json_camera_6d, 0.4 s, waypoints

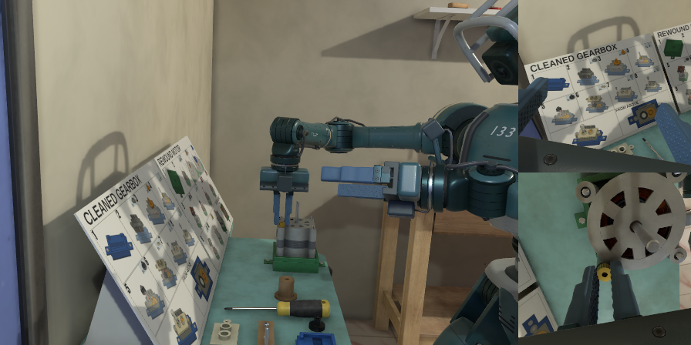R 53 110 1129, -4 98 20, 100 4 0, 14. L 121 16 734, -93 -4 37, 35 22 91, 110. Base. Camera 453, 4 -98 -20
{"right": {"position": [0.053, 0.110, 1.129], "rotation": [0.004, -0.197, 0.980, 0.999, 0.043, 0.004], "gripper": 0.014}, "left": {"position": [0.121, 0.016, 0.734], "rotation": [0.121, -0.974, 0.192, 0.349, 0.222, 0.910], "gripper": 0.110}, "base": [0.000, 0.000, 0.000]}

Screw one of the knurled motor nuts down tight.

{"right": {"position": [0.053, 0.110, 1.129], "rotation": [0.014, -0.197, 0.980, 0.999, 0.045, -0.005], "gripper": 0.025}, "left": {"position": [0.121, 0.016, 0.734], "rotation": [0.121, -0.974, 0.192, 0.349, 0.222, 0.910], "gripper": 0.110}, "base": [0.000, 0.000, 0.000]}
